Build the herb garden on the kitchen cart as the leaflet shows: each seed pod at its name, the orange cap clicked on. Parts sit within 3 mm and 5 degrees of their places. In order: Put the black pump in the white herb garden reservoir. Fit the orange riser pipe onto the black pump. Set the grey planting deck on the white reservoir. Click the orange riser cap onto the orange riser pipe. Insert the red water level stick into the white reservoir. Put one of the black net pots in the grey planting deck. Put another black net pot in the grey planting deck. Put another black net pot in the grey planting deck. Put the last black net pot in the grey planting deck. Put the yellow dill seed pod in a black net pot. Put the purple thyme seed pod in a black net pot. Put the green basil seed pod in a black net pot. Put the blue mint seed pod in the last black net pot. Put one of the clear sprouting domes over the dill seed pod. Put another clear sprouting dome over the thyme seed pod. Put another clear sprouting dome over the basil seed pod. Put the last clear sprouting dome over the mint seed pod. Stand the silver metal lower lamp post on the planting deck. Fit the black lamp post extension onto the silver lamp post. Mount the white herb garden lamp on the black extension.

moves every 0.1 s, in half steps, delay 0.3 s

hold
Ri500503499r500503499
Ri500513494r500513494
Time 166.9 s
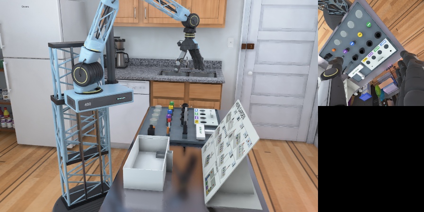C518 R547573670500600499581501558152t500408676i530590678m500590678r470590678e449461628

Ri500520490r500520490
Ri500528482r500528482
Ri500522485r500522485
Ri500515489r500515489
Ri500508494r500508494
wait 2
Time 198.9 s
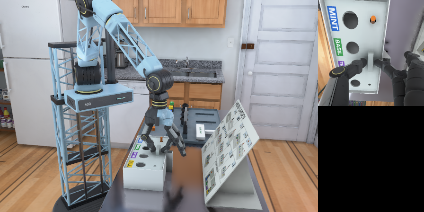C518 R502626508498600500599502488020t500477676i530603672m500520678r470607670e432483562

R493470591501538498500i500505495r500503497
R492482599500538500500i500505496r500502498
R492494599500538500500
R492500599500538500500i500503497
R492504599501538498500i500504496
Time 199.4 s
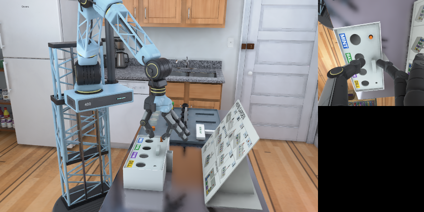C518 R501616521500600500595500467033t500471676i530620661m500527678r470623658e430473575

R492508599500538497500i500504496
R492512599498540499500
R492514599500538500500
R494516597500538500500
R492518596500538500500
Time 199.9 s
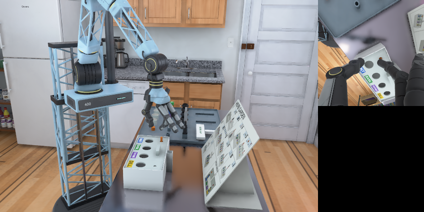C518 R499616547501600499578499437036t500469676i530620661m500528678r470624657e431464593

R491520597500538500500
R494522597500538497500
R492526596500538497500
R492528596500538500500
R493530591500538500500
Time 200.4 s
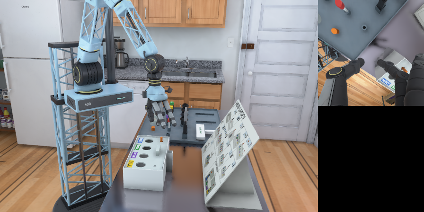C518 R497620573500600497551497414036t500469676i530621660m500528678r470624657e433460607

R494532590500536500500
R493536584500534500500
R492540579500534500500e539510521
R496542564500528500500e543514512
R495542544500518500500e546516509
